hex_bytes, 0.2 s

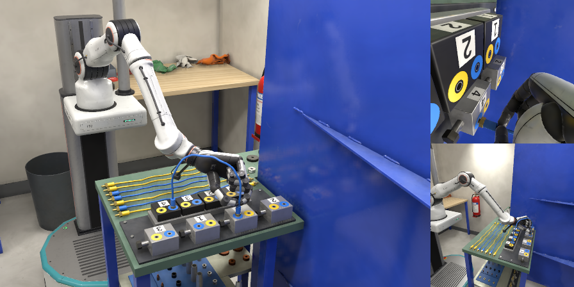R 89 688 1096, 39 46 -80, 90 0 43, 0, tips 24 54 155, 27 73 157, 10 64 89, -14 61 79, -31 60 72. Base. Camera 787, 1 41 91, 100 -2 0

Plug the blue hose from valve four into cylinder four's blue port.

83B80081B800800800FF1800800800800800800800800800800800800800800800800800800
